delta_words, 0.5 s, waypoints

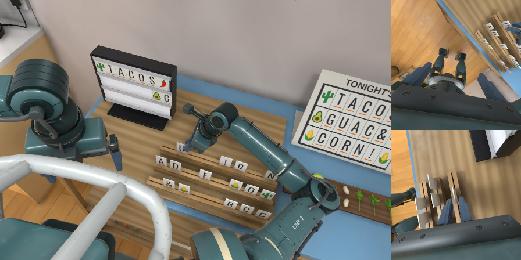R 23 714 477, -43 89 13, 30 0 95, 16. L -179 452 238, 0 100 0, 97 0 24, 110. Base. Camera 832, 5 80 60, 100 -7 0

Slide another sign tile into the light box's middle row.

R right 0 tipaway 0 close 16 L right 0 B500500500
